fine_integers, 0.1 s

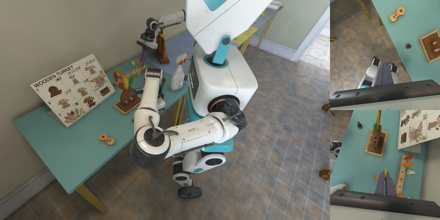R 410 -386 175, 26 21 -94, 81 -58 10, 4. L 316 84 182, 0 0 -100, 50 -87 0, 0. Base. Camera 306 578 820, -6 -65 -75, -100 1 7
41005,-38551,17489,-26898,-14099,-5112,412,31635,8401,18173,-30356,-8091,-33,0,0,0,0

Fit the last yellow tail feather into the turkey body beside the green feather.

41332,-32728,18603,-25866,-12900,-7169,7,31657,8423,18166,-30361,-8093,-42,40,6,6,3
